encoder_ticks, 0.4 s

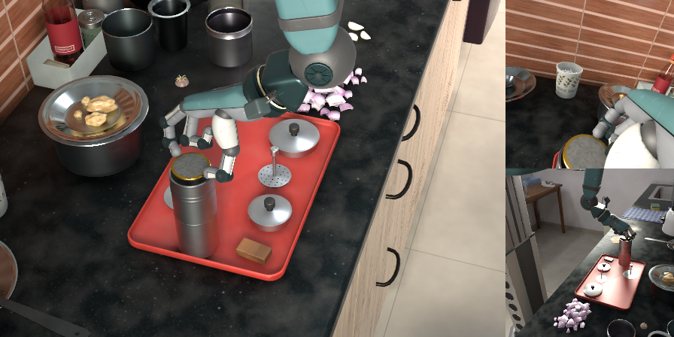R joints -5 75 117 -59 40, 514 75 149, 24 41 -88, 90 -43 4, 28, tips 17 18 107, 16 77 108, 6 45 64. Torso joints 980. Camera 208 792 894, 21 -69 -69, -96 -27 -3
1988,2900,3383,1372,2503,28,17,18,107,16,77,108,6,45,64,980

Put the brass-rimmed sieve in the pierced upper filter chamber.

1988,2907,3376,1376,2495,13,16,21,107,16,72,107,6,45,64,980
